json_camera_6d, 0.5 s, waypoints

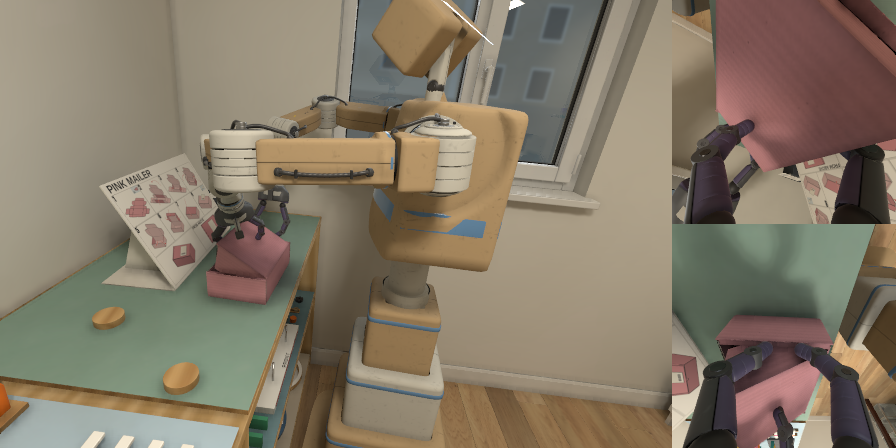R -199 28 1034, -12 98 14, 99 13 -9, 25, tips 0 -21 145, 0 20 146. L -253 44 917, -6 61 79, -92 28 -28, 71, tips 0 44 146, 0 -43 147. Base. Camera 530, 8 -92 -37
{"right": {"position": [-0.199, 0.028, 1.034], "rotation": [0.105, -0.130, 0.986, 0.988, 0.130, -0.088], "gripper": 0.025, "thumb": [0.000, -0.021, 0.145], "index": [0.000, 0.020, 0.146]}, "left": {"position": [-0.253, 0.044, 0.917], "rotation": [0.389, 0.743, -0.544, -0.919, 0.278, -0.278], "gripper": 0.071, "thumb": [0.000, 0.044, 0.146], "index": [0.000, -0.043, 0.147]}, "base": [0.000, 0.000, 0.000]}

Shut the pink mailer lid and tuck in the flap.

{"right": {"position": [-0.195, -0.012, 1.064], "rotation": [0.094, -0.023, 0.995, 0.987, 0.132, -0.090], "gripper": 0.028, "thumb": [0.000, -0.021, 0.146], "index": [0.000, 0.022, 0.147]}, "left": {"position": [-0.249, 0.047, 0.918], "rotation": [0.385, 0.743, -0.547, -0.921, 0.276, -0.273], "gripper": 0.068, "thumb": [0.000, 0.040, 0.146], "index": [0.000, -0.042, 0.147]}, "base": [0.000, 0.000, 0.000]}
